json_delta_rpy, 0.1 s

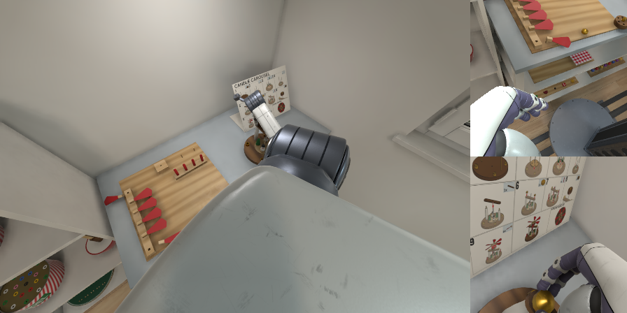R 325 -679 930, 0 0 -100, -3 -100 0, 19, tips 13 30 124, 24 63 125, 7 65 125, -10 41 57, -21 40 52. L 151 332 1006, -57 -36 -74, -79 49 37, 96, tips 15 12 123, 21 -106 124, 4 -106 125, -13 -107 122, -28 -104 102. Base. Head -58 55. Camera 88 -61 1522, 30 -49 -82, -85 -53 0

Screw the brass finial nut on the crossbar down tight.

{"right": {"position": {"x": -0.3, "y": -0.3, "z": 0.0}, "rotation": {"roll": 0.0, "pitch": 0.2, "yaw": -4.1}, "grip": 0.04, "ring": {"ring_x": -0.4, "ring_y": 0.9, "ring_z": -1.1}}}
